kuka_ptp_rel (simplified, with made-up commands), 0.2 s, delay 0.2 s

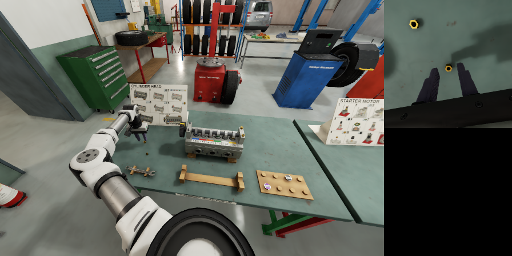R joints -69 87 99 60 88 81 -1, 746 407 851, -1 -1 -100, -16 99 -1, 32. Torso joints 680. Base. Camera 252 12 1476, 71 10 -69, 14 -99 0

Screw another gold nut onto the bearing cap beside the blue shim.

PTP_REL {A1 0.14, A2 -0.03, A3 -0.03, A4 -0.29, A5 -0.17, A6 0.25, A7 0.02}
